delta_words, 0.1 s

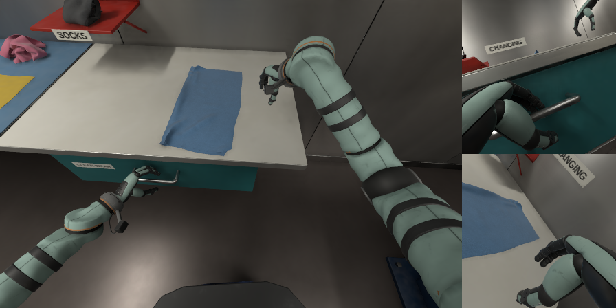R 110 356 478, -5 98 17, -28 -17 95, 49, tips 12 8 105, 18 70 105, 3 71 105. L -232 551 290, 60 67 43, -6 57 -82, 36, tips 13 -15 105, 18 -63 105, 4 -64 105. Base. Head -3 42. Camera 1286, 1 81 59, 100 -1 0

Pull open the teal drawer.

R open 1t500500500i500500500m500499500 L right 0 close 6t500494500i500505500m500505500 B500500500 E500500
